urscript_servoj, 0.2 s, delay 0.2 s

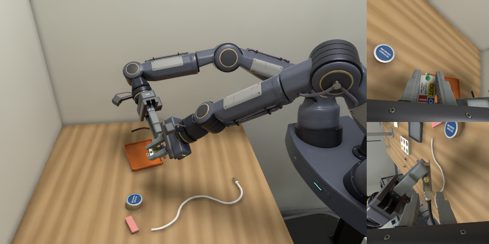R joints 9 69 0 26 35 102 162, 639 -145 167, -19 83 -53, 11 -51 -85, 26. L joints -29 54 -5 81 104 -10 109, 666 -80 144, 70 -33 -64, 8 -85 52, 24. Torso joints 425. Camera 729 657 723, -18 -82 -54, -98 22 -1
servoj([0.1630, 1.2029, -0.0052, 0.4623, 0.6133, 1.7786, 2.8345]) # right
rq_move(194) # right
servoj([-0.5028, 0.9491, -0.0947, 1.4069, 1.8140, -0.1744, 1.9023]) # left
rq_move(200) # left
set_torso([0.425])

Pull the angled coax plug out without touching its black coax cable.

servoj([0.1347, 1.1675, -0.0060, 0.6058, 0.6115, 1.6753, 2.7941]) # right
servoj([-0.5025, 0.9483, -0.0947, 1.4076, 1.8142, -0.1731, 1.9033]) # left
rq_move(254) # left
